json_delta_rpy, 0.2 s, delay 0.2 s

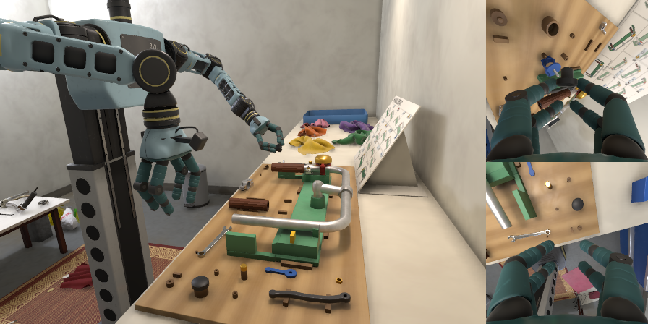R 394 -382 163, 0 0 -100, -28 -96 0, 36, tips 19 -26 131, 19 26 131, -19 26 131, -19 -26 131. L 452 273 118, 70 -33 -63, 71 40 58, 25, tips 19 20 131, 19 -21 131, -19 -13 128, -19 12 128. Base. Camera 679 -823 364, -30 92 -26, 95 30 -6

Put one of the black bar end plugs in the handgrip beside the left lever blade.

{"left": {"position": {"x": -11.9, "y": -18.1, "z": 0.6}, "rotation": {"roll": 13.8, "pitch": -0.5, "yaw": -11.3}, "grip": 0.08, "thumb": {"thumb_x": 0.0, "thumb_y": -6.2, "thumb_z": -2.0}, "index": {"index_x": 0.0, "index_y": 9.4, "index_z": -3.6}, "middle": {"middle_x": 0.0, "middle_y": 9.4, "middle_z": -3.4}, "ring": {"ring_x": 0.0, "ring_y": -9.5, "ring_z": -3.5}}}
